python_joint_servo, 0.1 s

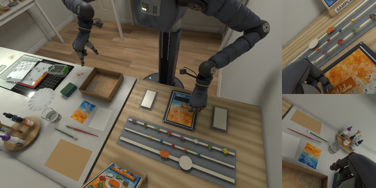R joints 78 53 -80 129 49 -85 75, 481 -167 242, 0 0 -100, 100 0 0, 65, tips 15 -8 124, 15 99 126, 6 44 74, -10 40 66, -21 39 59. L joints -43 51 15 129 19 -54 48, 345 404 50, 2 1 -100, -96 -28 -2, 9, tips 15 -29 124, 16 -61 126, 7 -44 66, -10 -41 59, -21 -40 54. Torso joints 718. Base. Camera 726 445 705, -39 -41 -83, -60 79 -11
right.servo_j([1.357, 0.922, -1.391, 2.258, 0.855, -1.492, 1.314])
right.gripper.move(0.065)
right.move_thumb(0.015, -0.008, 0.124)
right.move_index(0.015, 0.099, 0.126)
right.move_middle(0.006, 0.044, 0.074)
right.move_ring(-0.010, 0.040, 0.066)
right.move_little(-0.021, 0.039, 0.059)
left.servo_j([-0.754, 0.898, 0.255, 2.244, 0.329, -0.951, 0.846])
left.gripper.move(0.009)
left.move_thumb(0.015, -0.029, 0.124)
left.move_index(0.016, -0.061, 0.126)
left.move_middle(0.007, -0.044, 0.066)
left.move_ring(-0.010, -0.041, 0.059)
left.move_little(-0.021, -0.040, 0.054)
torso.move(0.718)
base.move(0.000, 0.000, 0.000)

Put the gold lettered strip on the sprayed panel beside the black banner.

right.move_index(0.015, 0.103, 0.124)
right.move_ring(-0.010, 0.040, 0.065)
left.servo_j([-0.820, 0.786, 0.198, 2.357, 0.174, -0.993, 0.872])
left.gripper.move(0.000)
left.move_thumb(0.016, -0.035, 0.123)
left.move_index(0.016, -0.056, 0.125)
left.move_ring(-0.010, -0.041, 0.060)
